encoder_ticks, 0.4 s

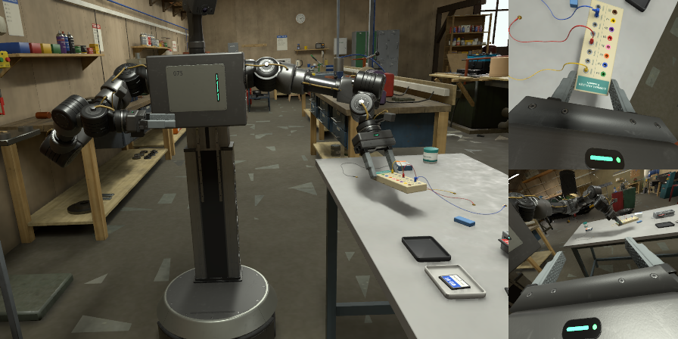R joints 50 29 -32 106 -62 28 -119, 474 -32 247, -20 98 -7, 98 20 -1, 110. L joints 38 73 -28 104 -74 -32 -59, 537 574 84, 56 18 -81, 31 -95 0, 60. Torso joints 724. Camera 1648 224 420, -96 -2 -27, 0 100 -4
2620,2378,1689,3251,1340,2372,693,110,2482,2881,1732,3228,1210,1686,1374,60,724

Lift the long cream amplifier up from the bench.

2620,2377,1689,3252,1340,2370,694,110,2720,2936,1607,3305,1175,1773,1392,45,723
